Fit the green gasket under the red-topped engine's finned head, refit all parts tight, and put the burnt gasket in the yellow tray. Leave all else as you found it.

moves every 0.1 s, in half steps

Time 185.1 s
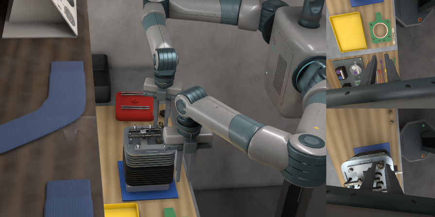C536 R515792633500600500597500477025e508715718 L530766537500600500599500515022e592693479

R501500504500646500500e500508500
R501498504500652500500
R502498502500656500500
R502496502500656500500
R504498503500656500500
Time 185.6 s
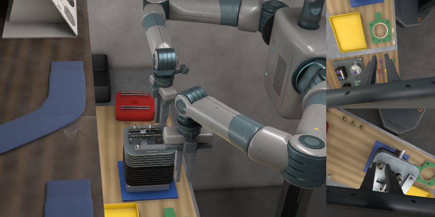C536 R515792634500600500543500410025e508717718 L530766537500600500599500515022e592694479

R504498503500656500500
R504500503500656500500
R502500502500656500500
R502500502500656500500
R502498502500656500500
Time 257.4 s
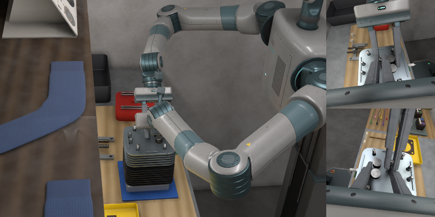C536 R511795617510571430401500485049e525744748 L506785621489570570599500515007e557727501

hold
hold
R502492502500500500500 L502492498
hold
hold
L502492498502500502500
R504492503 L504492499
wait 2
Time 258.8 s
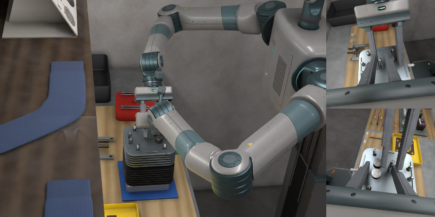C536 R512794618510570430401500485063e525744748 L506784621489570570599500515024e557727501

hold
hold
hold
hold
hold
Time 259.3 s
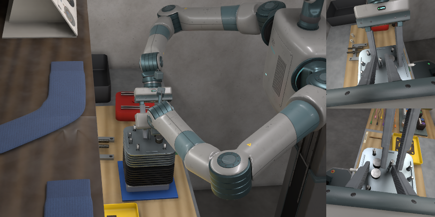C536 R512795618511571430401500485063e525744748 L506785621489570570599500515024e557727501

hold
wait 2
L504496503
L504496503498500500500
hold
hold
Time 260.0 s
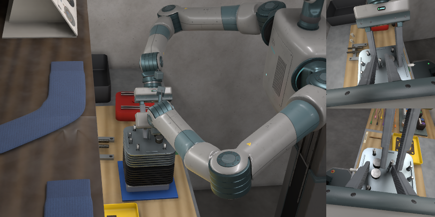C536 R512795618510571430401500485063e525744748 L506785621489571570599500515024e557727502

hold
R502486516 L506486485
R499472534 L509472467
R493448558 L513446441
R488432575 L518428420
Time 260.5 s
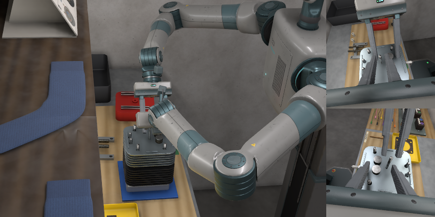C536 R511791623510571430401500485063e526742751 L507780616489571570599500515024e559725499

R467432582506490501500 L526426395
R441448584514474502500 L534436372
R402472584525450508500 L543456351e615482421
R373494586536428514496 L547474337e630488421
R362518584545402523500 L551486330e635488428
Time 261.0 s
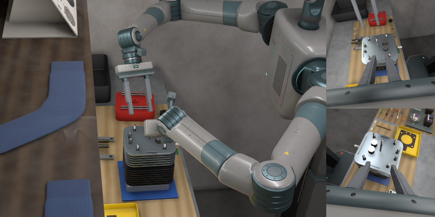C536 R495784640523580444408499461059e525733753 L513770590489571570599500515024e579720484

R362538582551384534500 L555492328
R371568577552372546500e424458338 L557492329
R378592572546370558500e444470364 L558492331
R387620566537376560500 L555492339
R394640559525388559500 L551492352
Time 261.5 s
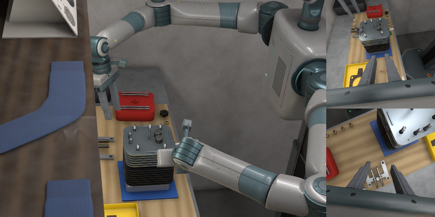C536 R470799653520598491467498406059e512726727 L523769556489570570599500515024e606718473

R408652547517408549500 L541494381
R424652537508430540500 L529496413
R450630523504456527500 L516496450
R472600514 L510498475
R489560506
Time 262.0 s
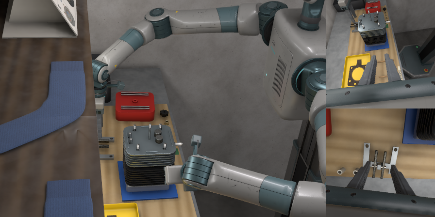C536 R458825658502600500505499400059e512736722 L528769542489571570599500515024e617717471

R498530502501496504500
hold
hold
hold
hold
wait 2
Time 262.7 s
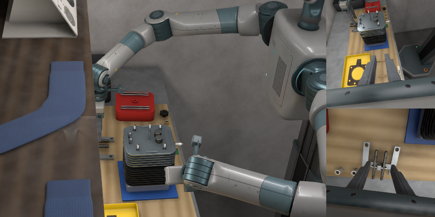C536 R458827658500600500506500400059e512738721 L528769542489571570599500515024e618717471

R501498504 L501498504
L501498506
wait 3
L502498502
hold
R502502502
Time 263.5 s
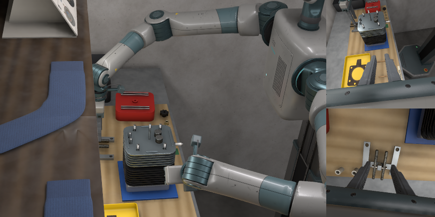C536 R458827658500600500506500400059e512738721 L528769542489571570599500515024e617717471

R503518505
R503536505
R503558505
R503568505
R503564505
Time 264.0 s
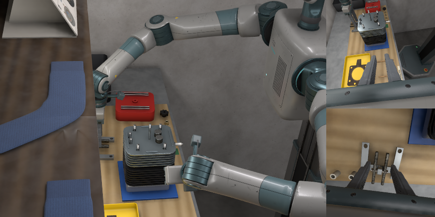C536 R458836659501600500506500400059e513742720 L528769542489571570599500515024e617717471

R501550504
R502528502
hold
hold
hold
R502498502500500502460
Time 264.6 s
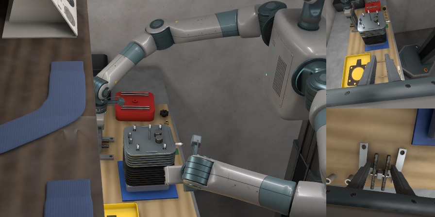C536 R458841659500600500506500400059e514746718 L528769542489571570599500515024e617717471

R502498502500500502460
R502498502500500500460
R502498502500500500490
R502498502500500500490
R502498502500500500490
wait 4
R502478502
R504456503
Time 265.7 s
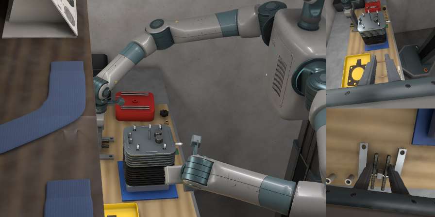C536 R458841659500600500506500400042e514746718 L528769542489571570599500515024e617717471

R504416501
R507382495
R513354492
R518340489498498500500
R521334485498496500500
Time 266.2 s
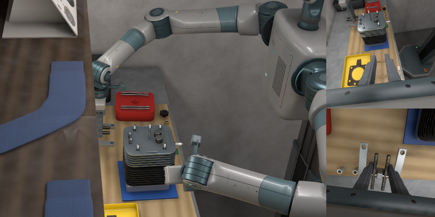C536 R459821658500600500506500400042e512735723 L528769542489571570599500515024e617717471

R523334483
R527336480500494500500
R536340473500494500500
R550350461500494500500
R564364449500494500500
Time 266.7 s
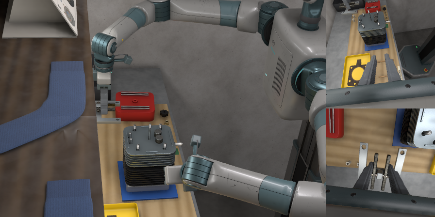C536 R465790653500600500509500400042e511719726 L528769542489571570599500515024e617717471

R583388434500494500500
R599408420500494500500
R611430410500494500500e488462450
R618442403e487464439
R623458400500496500500
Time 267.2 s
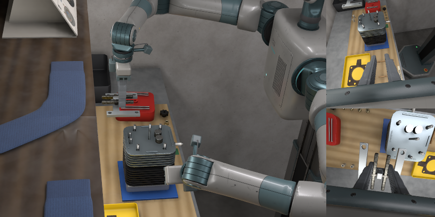C536 R482773638500600500513500401042e509710719 L528769542489571570599500515024e617717471

R625470400500496500500
R617492409
R601512420
R571544446
R543568468
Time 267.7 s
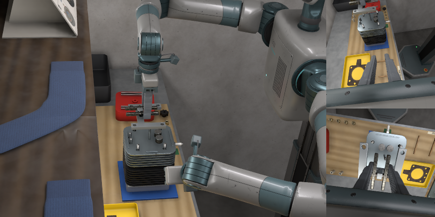C536 R503773620499600501515501401042e507709706 L528769542489571570599500515024e617718471

R520576489
R510568498
R504544503
hold
hold
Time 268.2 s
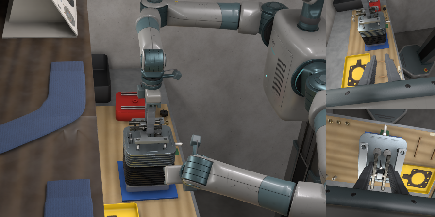C536 R505785619500600500514500401042e506716704 L528769542489571570599500515024e617718471

hold
hold
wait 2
R504498503500498500500
R504500503
R504504503
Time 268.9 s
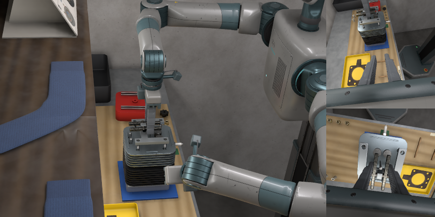C536 R505786619500600500515500401042e506717704 L528769542489571570599500515024e617718471

R502508502
R502510502
R502512502
R502510502
R502510502
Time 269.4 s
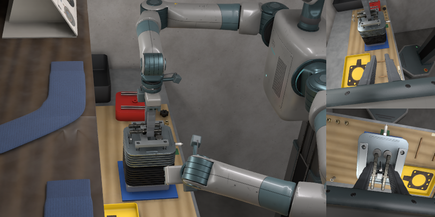C536 R505789619500600501515501401042e506718704 L528769542489571570599500515024e617718471

R502510502
R504512503
R504512503
R504512503
R502510502
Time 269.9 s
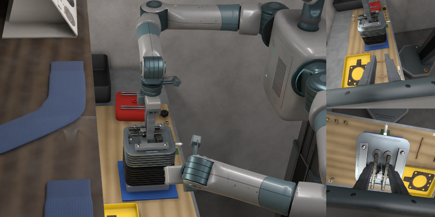C536 R506792619500600500515500401042e507720704 L528769542489571570599500515024e617718471

R502508502
R502504502
hold
hold
R502502502500500500512
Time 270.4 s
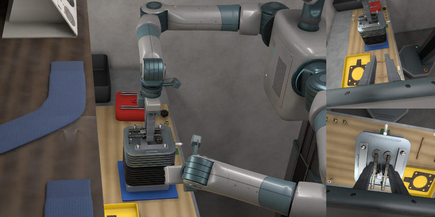C536 R505793619500600500515500401042e507721704 L528769542489571570599500515024e617718471

hold
hold
hold
R503498505
hold
hold
R502498502
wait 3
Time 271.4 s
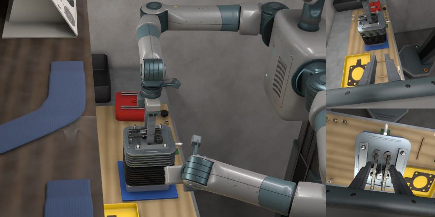C536 R505794619500600500516500401054e507722704 L528769542489571570599500515024e617718471

R502478502
R503454505
R504420511
R511400520500496500500
R522406542498492500500
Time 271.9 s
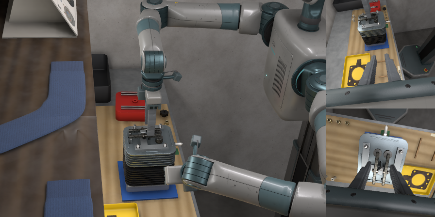C536 R506784620500600500516500401054e506716705 L528769542489571570599500515024e617718471

R534428570500488500473
R547462604500484500500e515478599
R559492632500480500500e524496623
R567518646500476498500e533510639
R568538648500472498500e543524640 Le494504501
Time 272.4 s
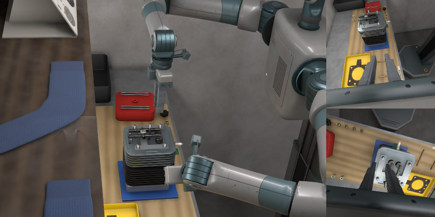C536 R514777638499600499526500404027e510711724 L528769542489571570599500515024e617717471

R566562638500468498500
R560584625500468498500
R552612607500468498500
R546636594502470498500
R540654583502474500500
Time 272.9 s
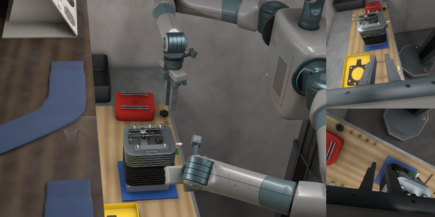C536 R525794661500600499546499411027e519722747 L528769542489571570599500515024e617717471

R535662574502478500500e551588563
R529658559500484500500e547582548
R523646546500488500500e538572530
R516618529
R508588515
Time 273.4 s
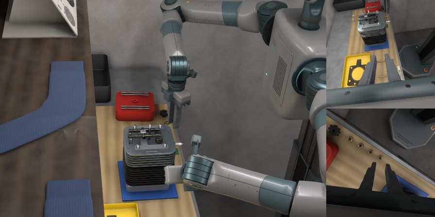C536 R530823672501600500556500417027e528738755 L528769542489571570599500515024e617717471

R503552507
hold
hold
hold
hold
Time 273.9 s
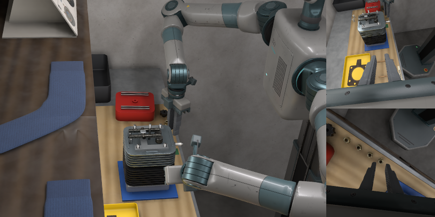C536 R530830673500600500556500417027e529742755 L528769542489571570599500515024e617717471

R502518502
R502536502500502502500
R502560502
R502570502
R504564503
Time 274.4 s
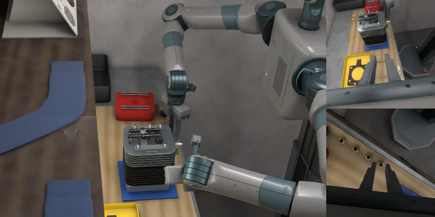C536 R530839673500600500555500417027e530746755 L528769542489571570599500515024e617717471

R502550502
hold
R502514502500500500500
hold
hold
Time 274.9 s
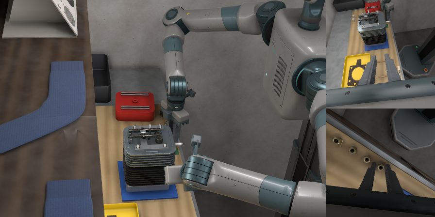C536 R530844673500600500555500417027e531749754 L528769542489571570599500515024e617717471

hold
R502498500500500500473
hold
hold
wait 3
R502480502
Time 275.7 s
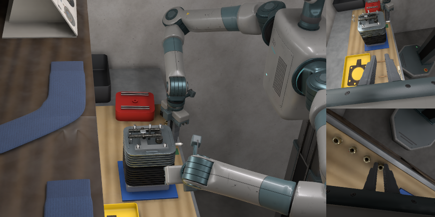C536 R530844673500600500555500417016e531749754 L528769542489571570599500515024e617717471

R502456502
R500420500500498500500
R500390498500492500500
R500366490500486500500
R498354484500480500500e469414493
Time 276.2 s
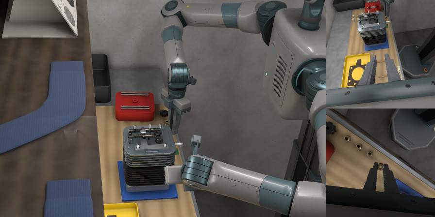C536 R530826672500600500559500419016e529742755 L528769542489571570599500515024e617717471

R497350467500472500500
R495352453500466500500
R493356438500460498500
R492360432500456498500
R491364430500454498500
